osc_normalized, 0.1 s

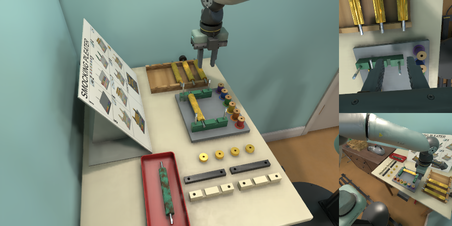R 479 -400 137, 0 0 -100, -100 3 0, 35. Camera 761 275 612, -15 -69 -71, -98 22 -1

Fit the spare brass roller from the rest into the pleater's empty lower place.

[-0.036, -0.151, -0.035, -0.002, 0.006, 0.007, 0.36]
